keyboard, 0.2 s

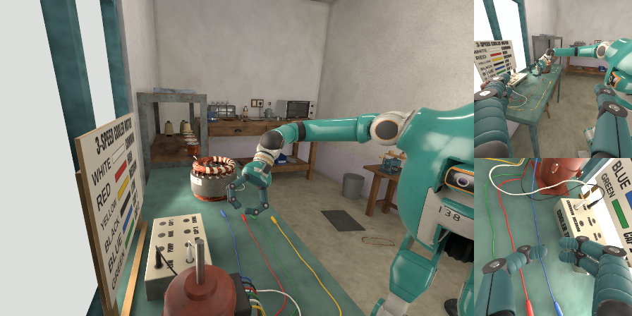R 20 302 504, -40 69 -60, -88 -48 2, 16, tips 0 -17 130, 12 16 130, -12 16 130. L 421 98 156, -50 7 86, 87 3 50, 126, tips 0 75 145, 12 -74 147, -12 -74 147. Camera 405, 1 29 96, 100 -3 0

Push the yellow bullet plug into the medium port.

R> d22 f2 w19 i11 q3 l1
